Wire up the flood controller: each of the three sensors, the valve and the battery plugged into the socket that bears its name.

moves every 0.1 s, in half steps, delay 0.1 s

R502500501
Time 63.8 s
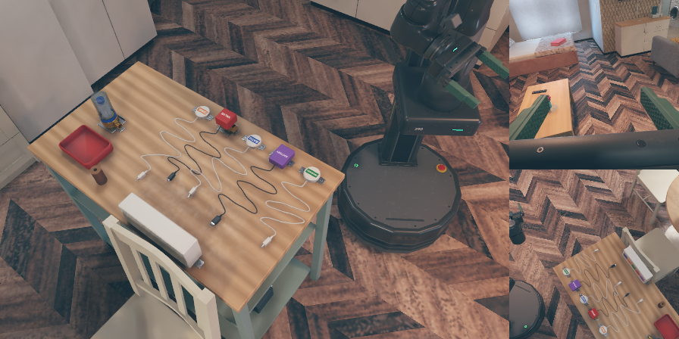C554 R619673428566522428426504433110e645629531

B501496500
B505486500
B510473500
B515460500
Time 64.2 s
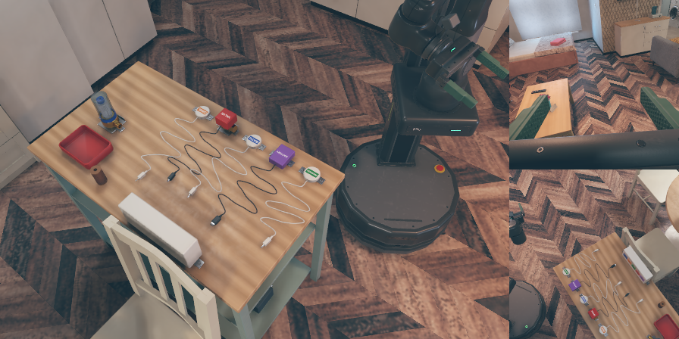C554 R616673427566522428426504433110e643629530

B518450500
R495500497 B520444500
B521443500
B520445500
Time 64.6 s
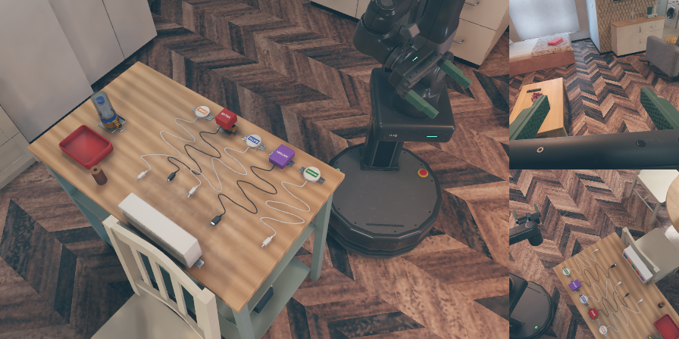C554 R593673421566522428426504433110e622629524

B518451500
B514459500
B510471500
B506484500
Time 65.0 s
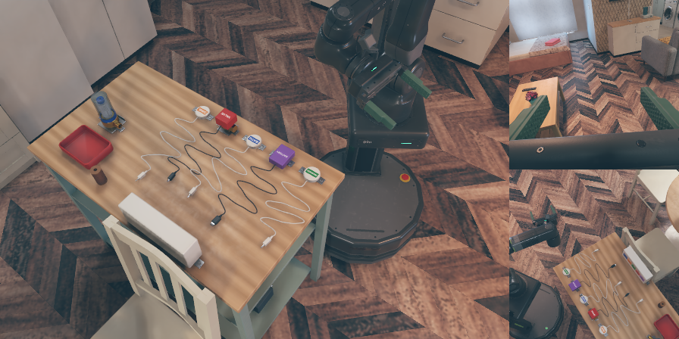C554 R571674415566522428426504433110e600629518

hold
hold
hold
hold
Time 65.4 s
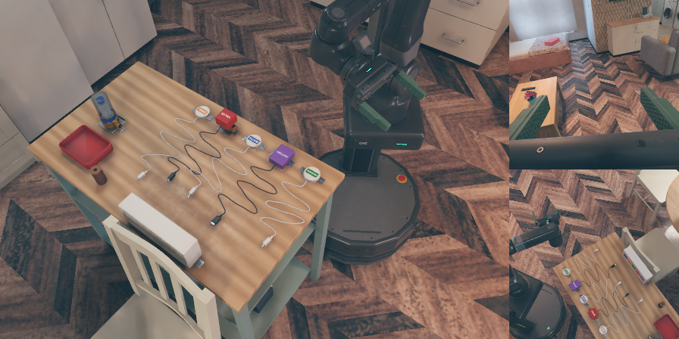C554 R570673415566522428426504433110e596629517

hold
hold
hold
R500500500
R492504498500502500500
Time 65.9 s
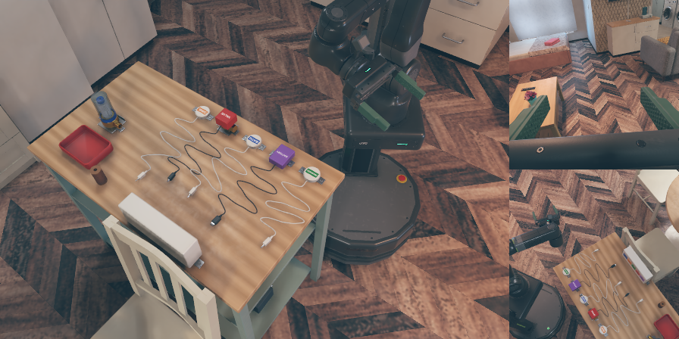C554 R569673414566522428426504433110e596629517

R469512490498510499500
R435524482498522499500
R399540478498532499500
R365556481498540499500
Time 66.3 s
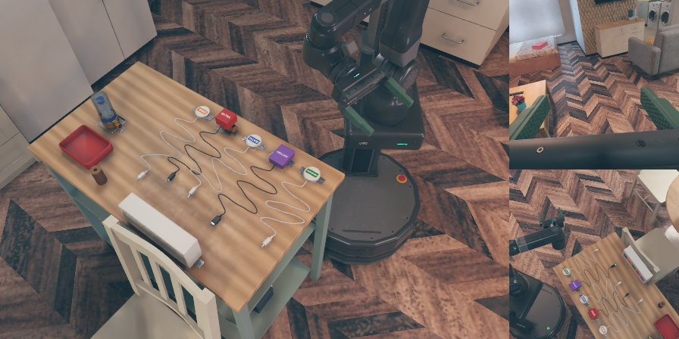C554 R559677412558521421419504441110e593629515

R336572490498550499500
R310588508500558500500
R293604533504564500500
R287618561508568502500
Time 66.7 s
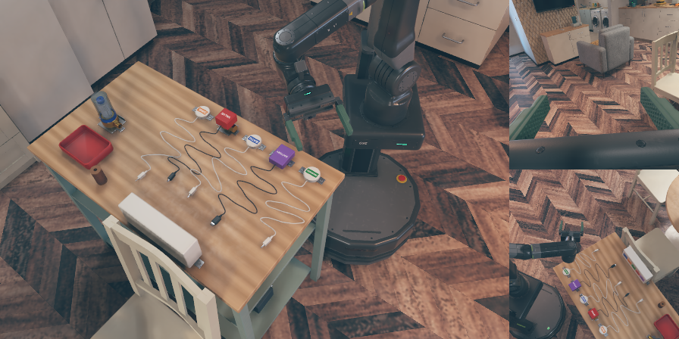C554 R522694411525520405403504475110e580630506

R293630592512570502500
R310636616518568500500
R334634634521562500500
R364628641522556498500
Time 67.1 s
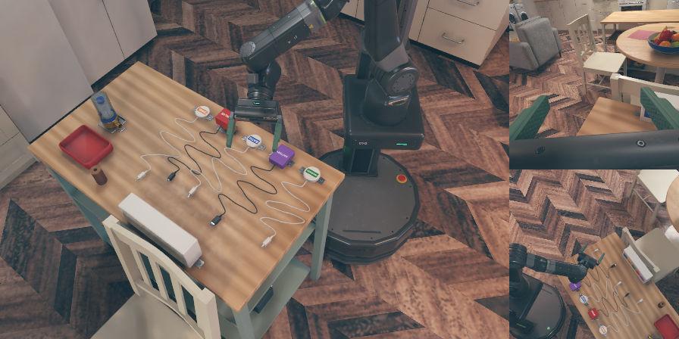C554 R479722432478530407403504524110e559635504

R396616637520550497500
R425598621518540496500
R451576596515530497500
R474550563511520497500
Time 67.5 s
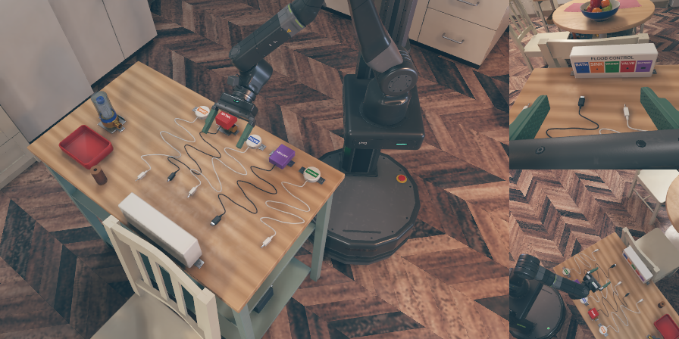C554 R458745459451542424416501554110e542642509

R489524530505510498500
R498506508
hold
hold
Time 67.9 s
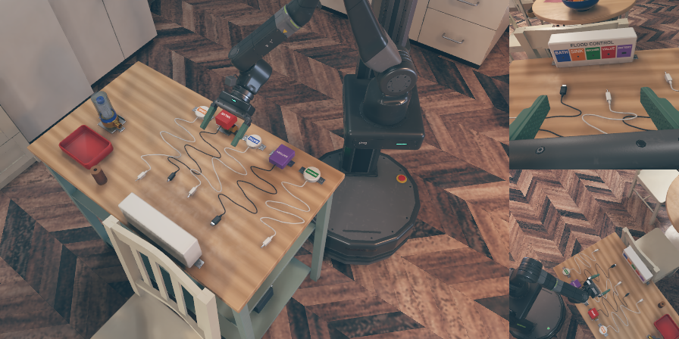C554 R456750466447545428420500560110e539644512

hold
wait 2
R505498498
hold
hold
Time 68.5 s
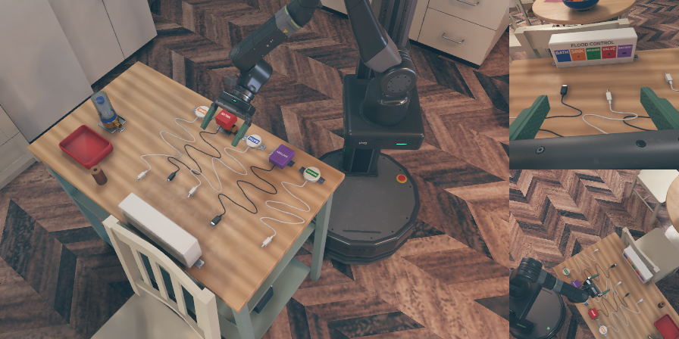C554 R456750465447545428420500560110e539644511

hold
B500501500
B504509500
B511521500
B516530500
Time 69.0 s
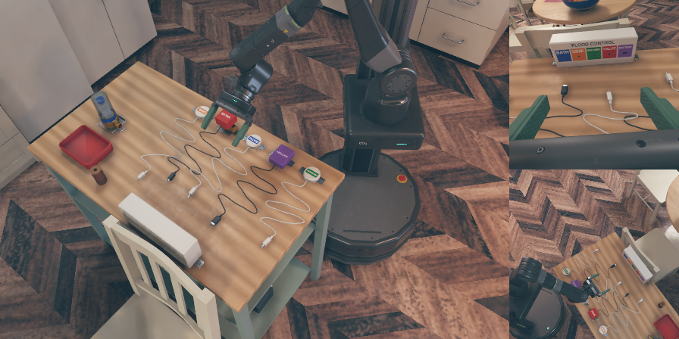C554 R457750465447545428420500560110e540644511

B515528501
B509517501
hold
hold
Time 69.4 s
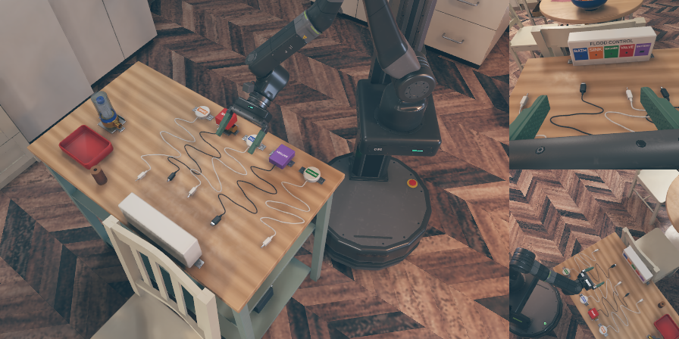C554 R469749457447545428420500559110e551644504

hold
hold
hold
hold
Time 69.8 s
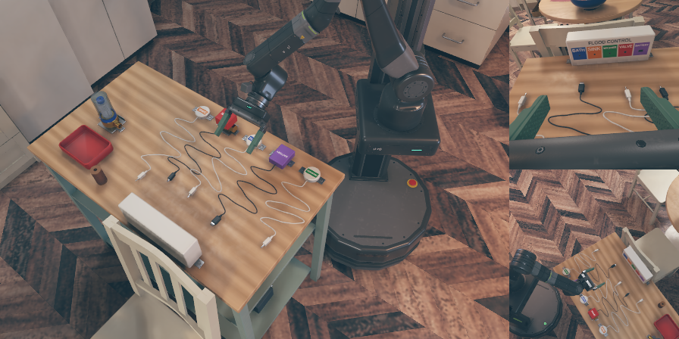C554 R467750458447545428420500559110e550644504

hold
R482516495503500499460
R461536493504498497460
R445552489505498496460
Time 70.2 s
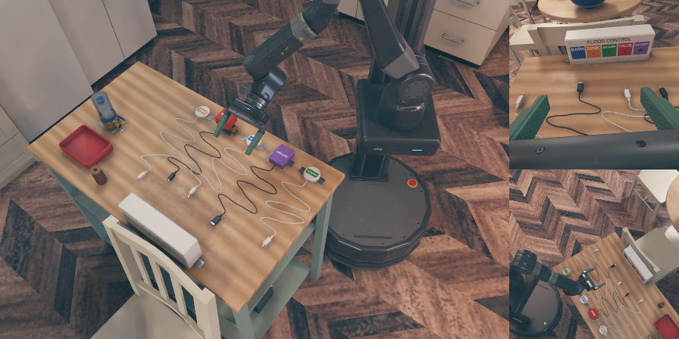C554 R465752458447546429419500559110e549645504

R436558489507498495460
R432562487509498496460
R432562487507498495462
R434562488506498497500
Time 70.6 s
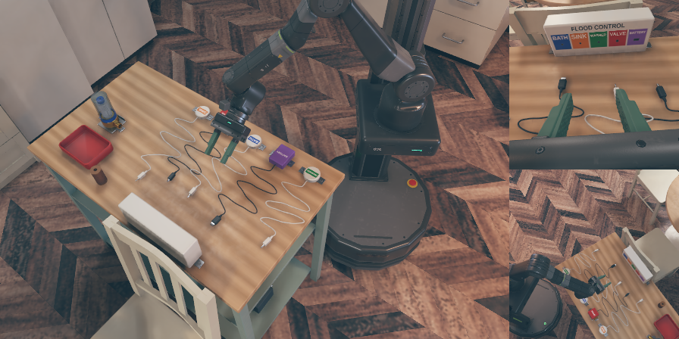C554 R451765455451552430418500557040e535655501

R436558489506498497500
R447550490506498497500
R459538492505500498500
R480518496
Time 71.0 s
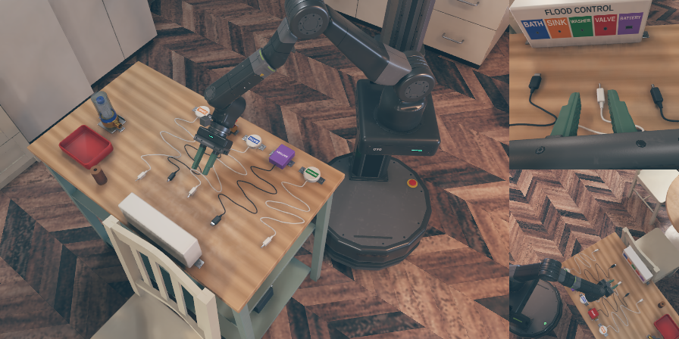C554 R437777453454557432417500556032e523667497

R494504499
R502498501
hold
hold
hold
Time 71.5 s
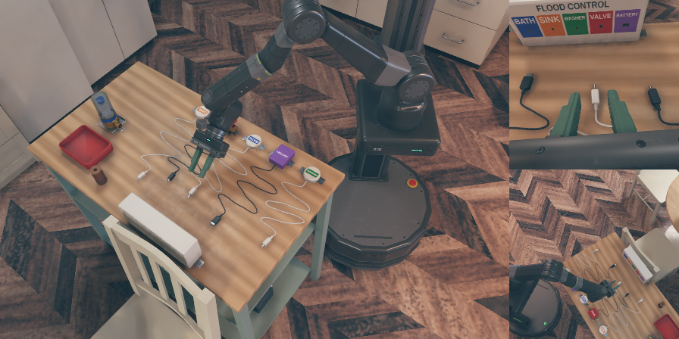C554 R436779452453557432417500556032e521670496

R502498501
R501498503
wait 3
R495518488
R487536477501498498500
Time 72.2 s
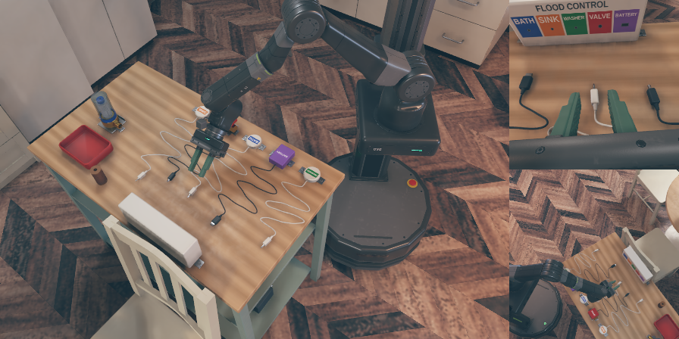C554 R435779453453557432417500556032e521670496

R485546472
R486544475
R487540477
R490532481
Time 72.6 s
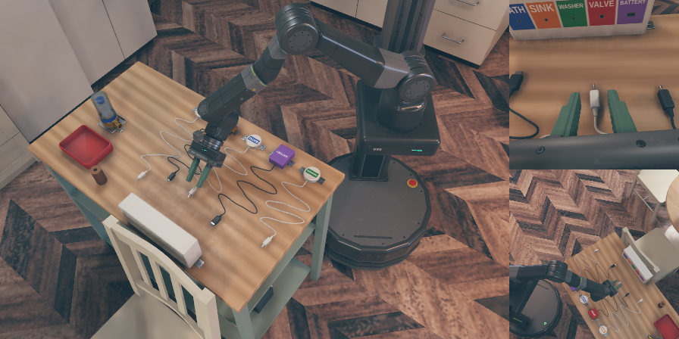C554 R432788447455558432417500556032e516678493

R495518488
hold
hold
hold
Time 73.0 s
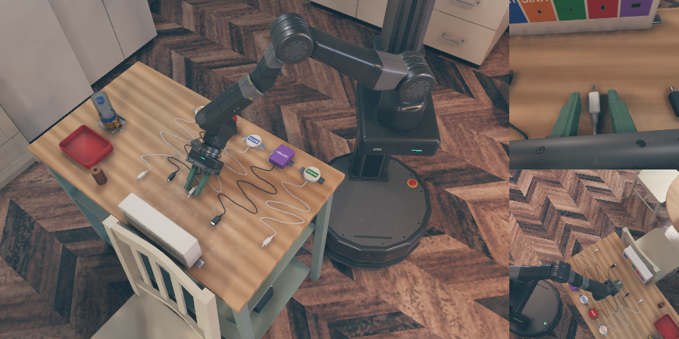C554 R430793445455558432417500556032e513682491

R502498501500500500468
hold
hold
hold
hold
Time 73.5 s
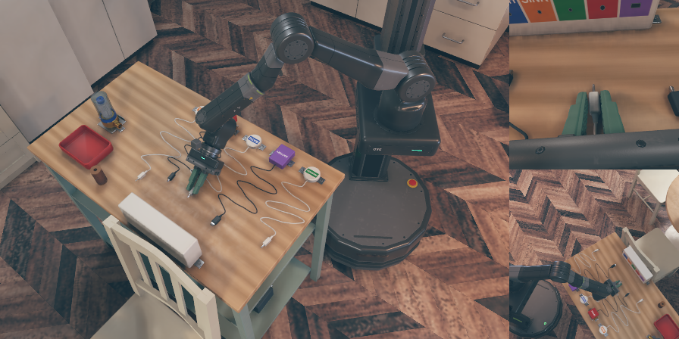C554 R430793445455558432417500556012e513682491

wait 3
R507480488500502500500
R512460473
R521454452502504501500
R528458434500504500500
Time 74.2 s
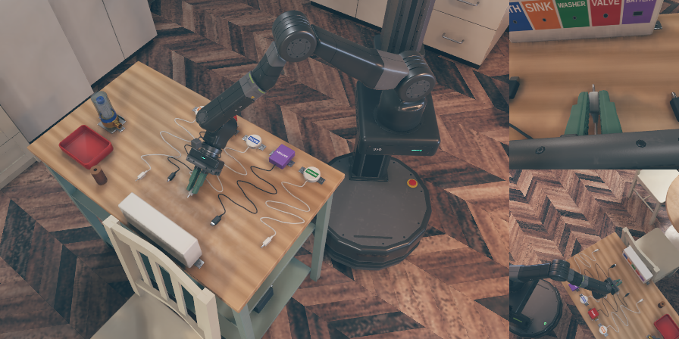C554 R431789442454558433418500557012e516679490

R533472420500504500500
R536482415500504500500
R536488415499504502500
R535490417499504502500
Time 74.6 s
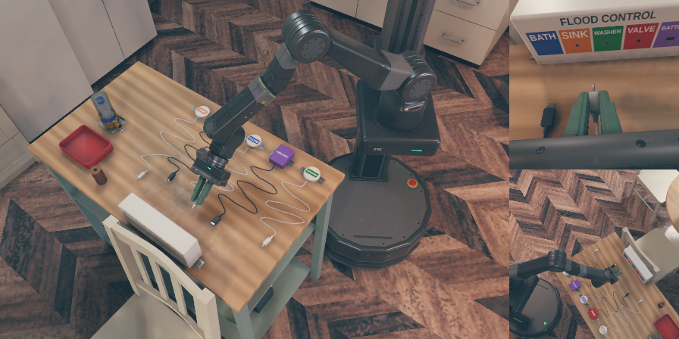C554 R438782426452558434419500559012e522673480

R528494422
R520498429500502500500
R504504446
R492510464
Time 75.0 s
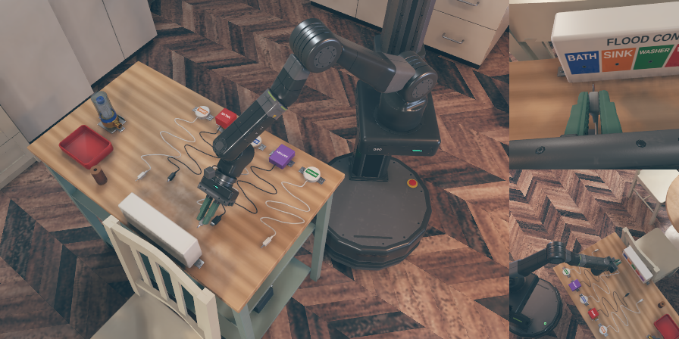C554 R443781409450558435421500561012e527673470

R491508484
R498500495
hold
hold
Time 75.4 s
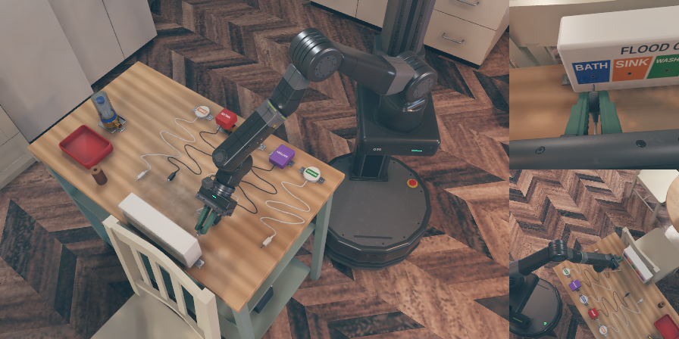C554 R442783403450558435421500561012e526676466

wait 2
R501498503
hold
R503498504
hold
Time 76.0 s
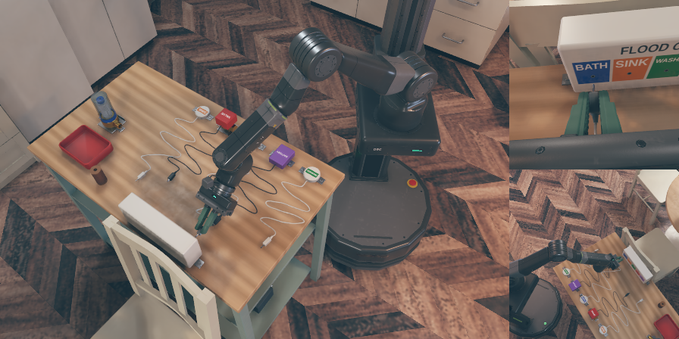C554 R442783404450558435421500561012e526676467

hold
R502498501
R499498497
R494498490
R490496485
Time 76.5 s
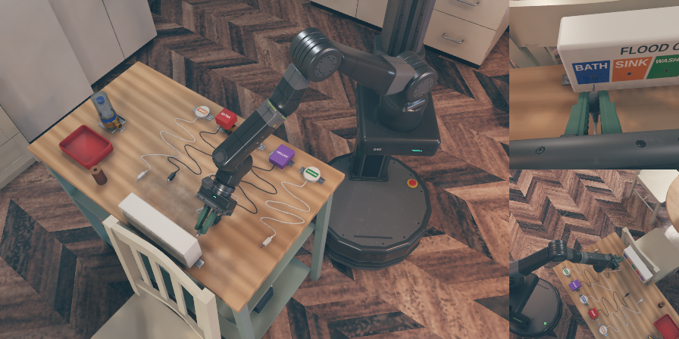C554 R442783403450558435421500561012e526676467

R488496484
R490496485
R490498485
R488498484
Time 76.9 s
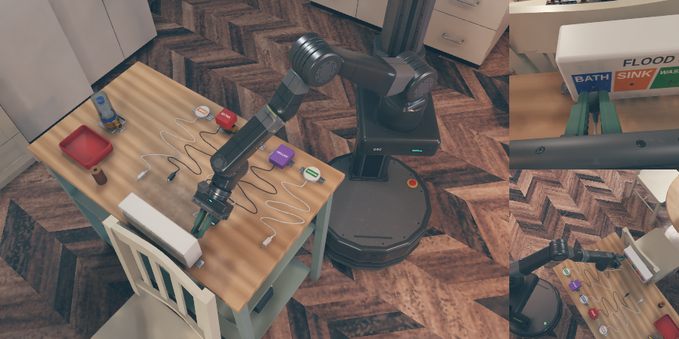C554 R439783400450558435421500561012e526678464

R487498482
R488498484
R492498489499502502500
hold
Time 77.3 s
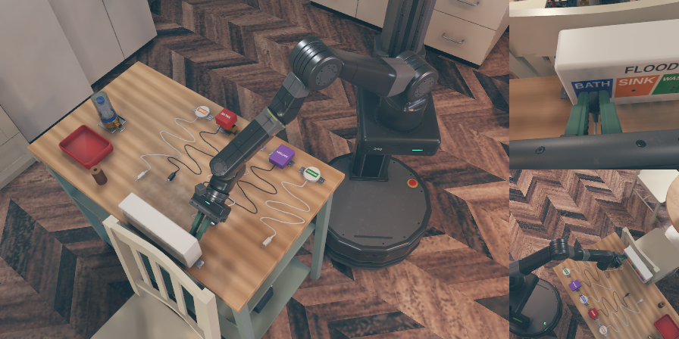C554 R438783398450558436421500561012e526680463

hold
R497498496
R503498504
hold
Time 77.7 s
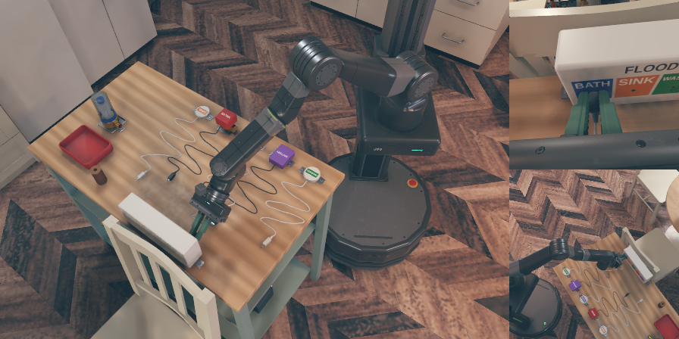C554 R438783398450558436421500561012e526679463

hold
R504498502
hold
R503498504500500500520
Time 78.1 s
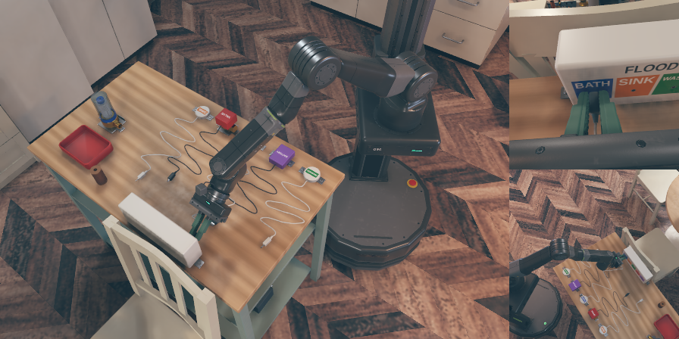C554 R438783398450558436421500561012e526679463

hold
hold
hold
hold
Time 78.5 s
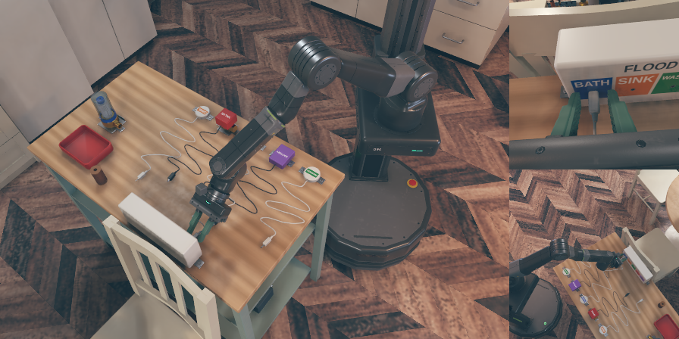C554 R438783399450558436421500561032e526679463

hold
R505494503
R516480517
R530464537
R544462557
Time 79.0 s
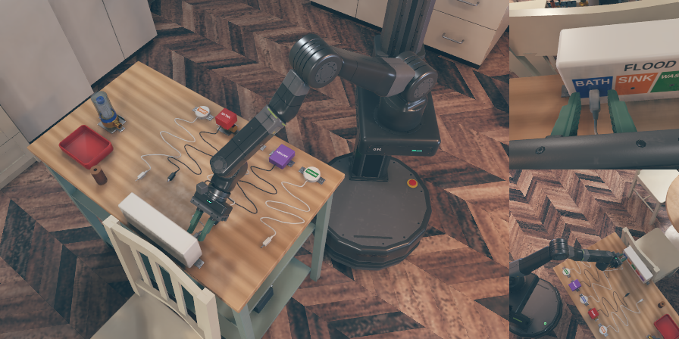C554 R439782400450558436421500561032e527677464

R553472571500502500500
R556492577
R556508577500502500500
R547514566500502500500
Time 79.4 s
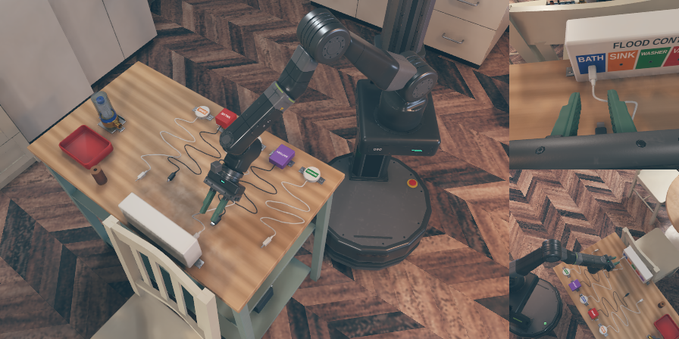C554 R449776414449558436422499562032e531666474

R536514551
R522508527
R509502509498500499500
hold
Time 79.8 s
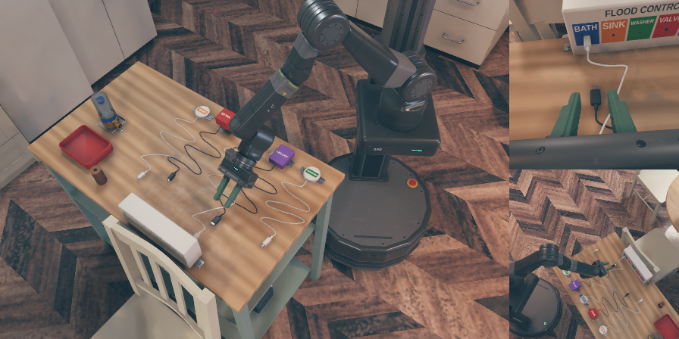C554 R457779425448557437423499563032e531663480

R502500501500500500500
hold
R501502498
R494518490
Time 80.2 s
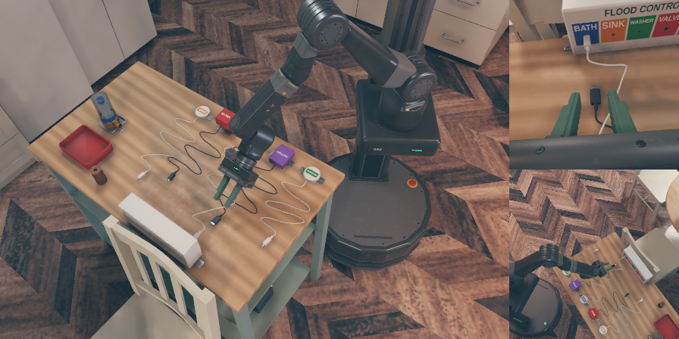C554 R457779425448557437423500563032e531663481

R487534482500502500500
R481544476
R481544476500502500500
R483538480
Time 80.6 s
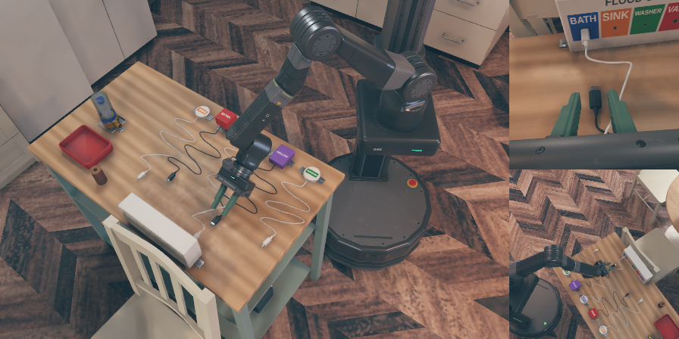C554 R454787421448557437423500564032e527669478

R488530484
R494518490
hold
hold
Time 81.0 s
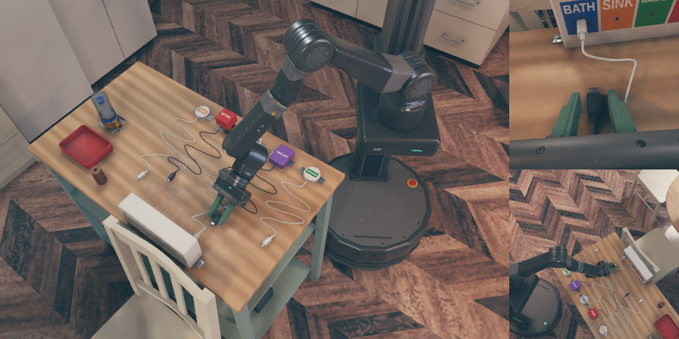C554 R451793418447557437423500564032e523675475

hold
R504498502500502500468
hold
R502498501
hold
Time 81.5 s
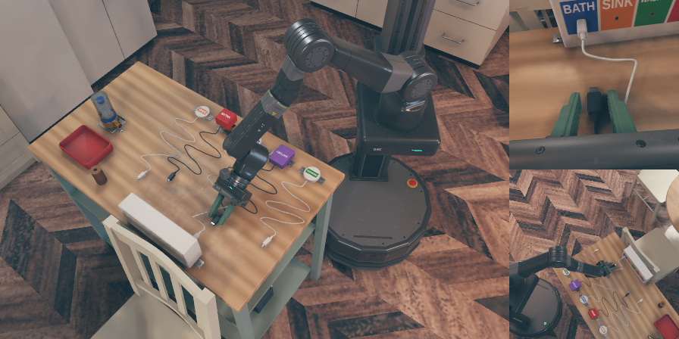C554 R451793418447558438424500565028e523675475

hold
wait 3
R513480514
R523460526
R525432529500498500500
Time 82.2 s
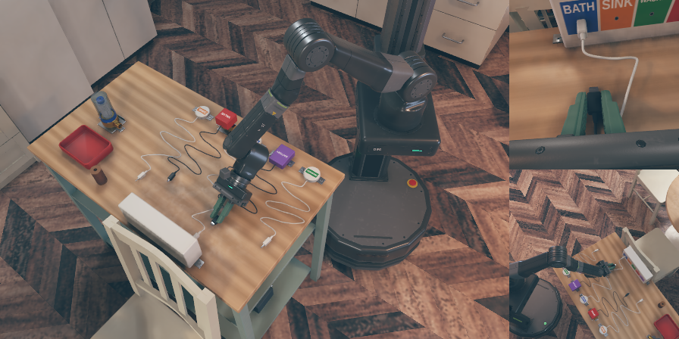C554 R452791419447558438424500565017e523674476

R515418526
R481426524500498500500
R444446525500496500500
R416470526
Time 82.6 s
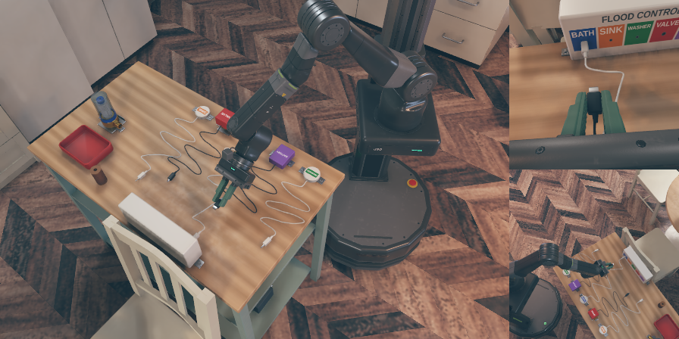C554 R453776424448557437423500564017e532663480

R407488525
R405496526501500503500
R406496527501498503500
R406494527
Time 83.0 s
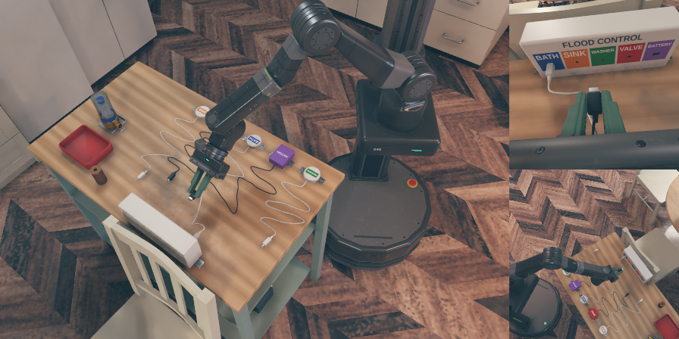C554 R434773430449558436422500562017e526668482

R407496525
R412498521500500500500
R421504517499498502500
R437522507
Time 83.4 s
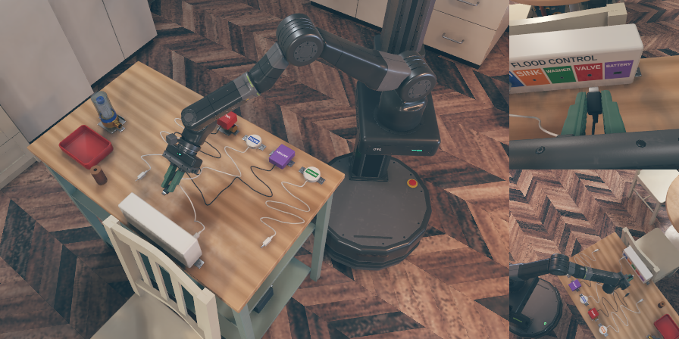C554 R413772435450558436421500561017e517679484

R455540494
R473544488
R487536486
R496520491
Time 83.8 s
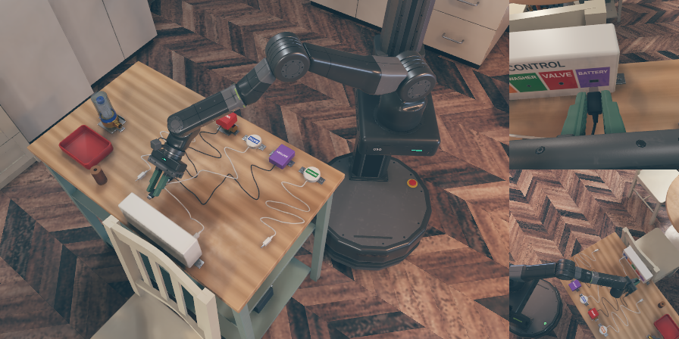C554 R402780435450557435421500561017e510693483

hold
hold
hold
R497498494
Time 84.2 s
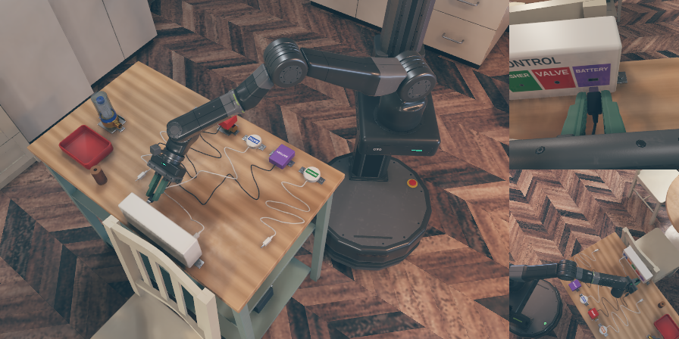C554 R402783433450557435421499561017e509695483

R490498485501500498500
R488500480
R487498482
R488498484
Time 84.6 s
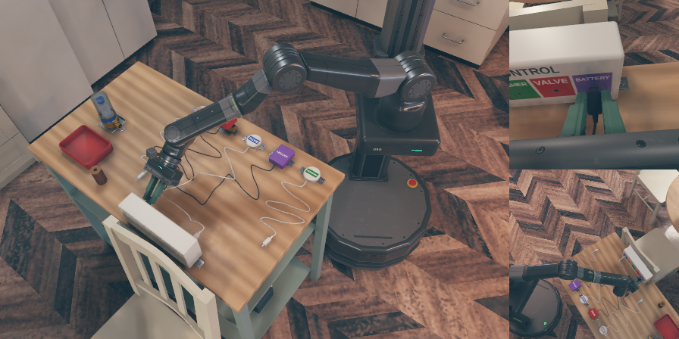C554 R399783430450558435421500561017e508698481

R487498482
R487498482
hold
R492498489498502504500
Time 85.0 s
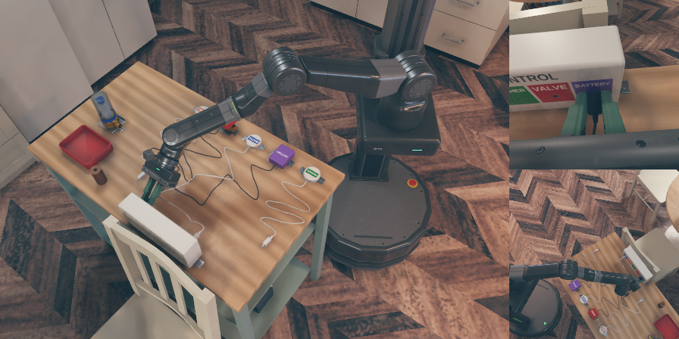C554 R398783429451559436421500561017e507701479

hold
hold
R497498496
R504498502
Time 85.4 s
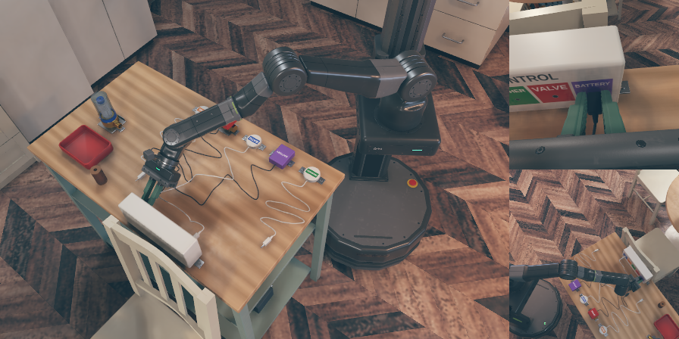C554 R398783429451559436421500561017e507700479

R504498505
hold
hold
R504498502500500500515
hold
